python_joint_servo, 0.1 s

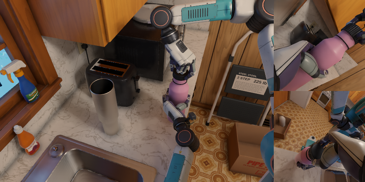R joints -23 134 26 91 148 -110 -142, 381 -347 324, 7 -3 -100, -95 30 -7, 49, tips 14 13 123, 24 77 123, 6 77 123, -8 29 64, -17 31 56. L joints 51 -2 -80 100 -18 -36 153, 381 -362 189, -12 -99 0, -99 12 0, 67, tips 15 -7 123, 21 -94 122, 3 -85 123, -13 -87 119, -29 -96 102. Torso joints 443. Camera 306 257 809, 29 -65 -70, -93 -36 -4
right.servo_j([-0.405, 2.338, 0.445, 1.582, 2.592, -1.922, -2.478])
right.gripper.move(0.049)
right.move_thumb(0.014, 0.013, 0.123)
right.move_index(0.024, 0.077, 0.123)
right.move_middle(0.006, 0.077, 0.123)
right.move_ring(-0.008, 0.029, 0.064)
right.move_little(-0.017, 0.031, 0.056)
left.servo_j([0.890, -0.039, -1.398, 1.748, -0.309, -0.626, 2.670])
left.gripper.move(0.067)
left.move_thumb(0.015, -0.007, 0.123)
left.move_index(0.021, -0.094, 0.122)
left.move_middle(0.003, -0.085, 0.123)
left.move_ring(-0.013, -0.087, 0.119)
left.move_little(-0.029, -0.096, 0.102)
torso.move(0.443)

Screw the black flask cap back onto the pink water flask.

right.servo_j([-0.447, 2.348, 0.447, 1.549, 2.620, -1.957, -2.492])
right.gripper.move(0.034)
right.move_thumb(0.016, 0.050, 0.110)
right.move_index(0.021, 0.055, 0.119)
right.move_middle(0.005, 0.055, 0.116)
right.move_ring(-0.008, 0.029, 0.062)
right.move_little(-0.016, 0.031, 0.057)
left.servo_j([0.892, -0.039, -1.399, 1.751, -0.309, -0.628, 2.668])
left.gripper.move(0.052)
left.move_thumb(0.019, -0.060, 0.103)
left.move_index(0.020, -0.073, 0.124)
left.move_middle(0.004, -0.067, 0.120)
left.move_ring(-0.012, -0.079, 0.119)
left.move_little(-0.029, -0.095, 0.102)
